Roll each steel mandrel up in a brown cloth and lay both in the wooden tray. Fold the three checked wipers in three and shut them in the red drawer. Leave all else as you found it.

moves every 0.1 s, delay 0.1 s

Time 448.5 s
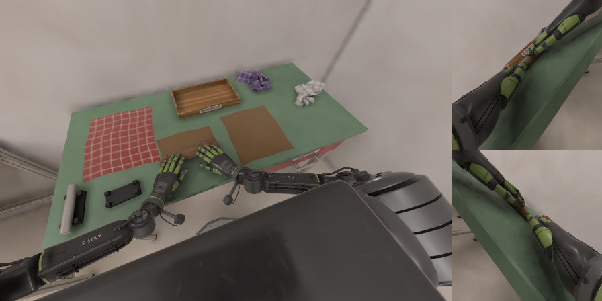C557 R483653324463588531433452556030t555604575i527643597m505653602r482644598l460623585e593608288 L449653311508588547485547413030t555396574i527356597m504346599r482354597l460377585e380595228 E480558

R497501509 L497500510m500502503r500501501
R498501508r500501499 L496500510m500500502
R498501508i500499501m500498503 L497500508
R499501505 L498500505i499503503
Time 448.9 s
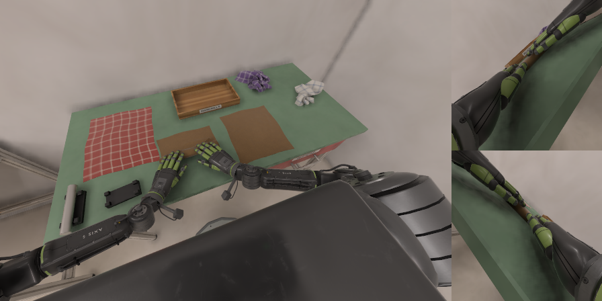C557 R482653327464588531432452556030t555604575i527645595m504652603r482644599l460623585e591608290 L447653315509588547485548413030t555396574i527355595m504347601r482356598l460377585e380594231 E480558

R500501502i500498502m500499502r500501499
Ri500497503m500499501 Li499504504
Ri500496503
Ri500496504m499499500 L500501501i499504505
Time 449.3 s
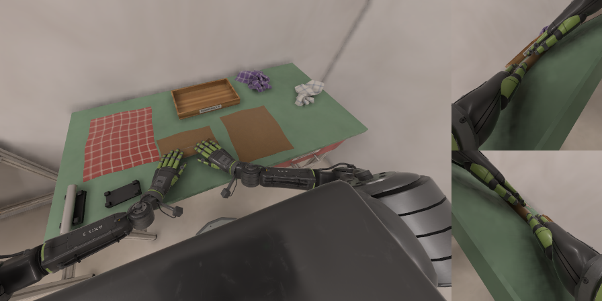C557 R481653329464588531432452556030t555604575i527645595m504652604r482645598l460623585e590608291 L447652316509588547485548414030t555396574i527355594m504346602r482356598l460377585e380594231 E480558

R499501503m499500500 L498502504
R498502507m499501499 L497502507
R497503509i499496505m500502499 L496503509i498505506
R497503509i499495506m501501498 L496503510
